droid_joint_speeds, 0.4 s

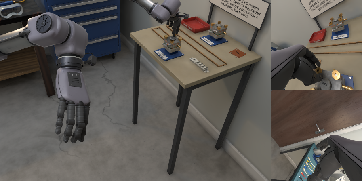R joints -17 26 135 159 94 -157, 338 -368 292, -13 -48 -87, 90 -41 10, 96, tips 15 -12 123, 26 105 124, 5 106 125, -16 106 122, -40 102 103. L joints -21 25 89 -12 -78 111, 247 541 105, 1 0 -100, 18 -98 1, 20, tips 15 -30 124, 22 -64 126, 5 -64 126, -11 -40 66, -27 -37 59. Torso joints 734. Base. Camera 700 -662 797, -37 65 -66, 86 52 3

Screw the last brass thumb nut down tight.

[0.00, 0.00, 0.00, 0.00, 0.00, 0.00, 0.00, 0.000, 0.000, 0.000, 0.000, 0.000, 0.000, 0.000, 0.000, 0.000, 0.000, 0.000, 0.000, 0.000, 0.000, 0.000, 0.65, 0.04, -0.56, 0.76, -0.98, 1.44, 0.79, 0.000, 0.000, 0.000, 0.000, 0.000, 0.000, 0.000, 0.000, 0.000, 0.000, 0.000, 0.000, 0.000, 0.000, 0.000, 0.000, 0.000, 0.000, 0.000]
